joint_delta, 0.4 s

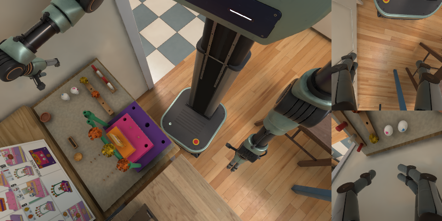R joints 3 32 90 5 -109 23, 366 -522 998, -29 -42 -86, 87 -49 -5, 48, tips 0 -33 146, 12 32 146, -12 32 147. L joints -7 6 28 -2 -24 2, 144 334 625, -3 12 -99, -100 1 4, 126, tips 0 75 145, 12 -74 147, -12 -74 147. Torso joints 930. Base. Camera 367 114 1592, -20 -23 -95, -59 80 -7

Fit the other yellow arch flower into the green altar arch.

R515427321462571713499t500500500i500500500m500500500 L500500499500500500500 B500500500
